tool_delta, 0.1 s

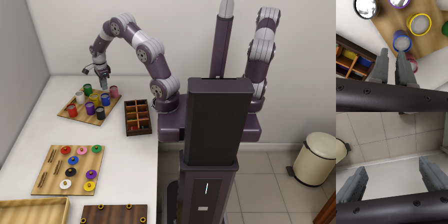R 455 961 1217, 0 100 -1, -100 0 -1, 94. L -340 915 1229, 0 100 -1, -52 1 85, 17. Base. Camera 1072, 1 67 74, 100 -1 0

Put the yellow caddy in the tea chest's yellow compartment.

R502500499500500500500 L501498499500500500500 B528500500
